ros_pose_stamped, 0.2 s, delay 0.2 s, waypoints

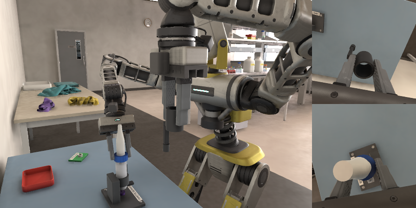R 444 -28 912, 14 48 -87, 96 -28 0, 41. L 484 261 1104, 0 0 -100, 15 99 0, 32. Base. Camera 755 553 1208, -60 -77 -20, -79 61 0
right_pose: {position: {x: 0.4443, y: -0.0283, z: 0.9115}, orientation: {x: -0.774, y: -0.579, z: -0.207, w: 0.153}}
right_gripper: {position: 0.0412}
left_pose: {position: {x: 0.4843, y: 0.2608, z: 1.1043}, orientation: {x: 0.075, y: 0.997, z: -0.001, w: 0.001}}
left_gripper: {position: 0.0322}
base: {forward: 0.0000, left: 0.0000, turn_left: 0.000}

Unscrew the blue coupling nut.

right_pose: {position: {x: 0.4456, y: -0.0271, z: 0.9115}, orientation: {x: -0.520, y: -0.814, z: -0.141, w: 0.216}}
right_gripper: {position: 0.0290}
left_pose: {position: {x: 0.4838, y: 0.2603, z: 1.1041}, orientation: {x: 0.075, y: 0.997, z: -0.001, w: -0.002}}
left_gripper: {position: 0.0186}
base: {forward: -0.0001, left: 0.0002, turn_left: 0.000}
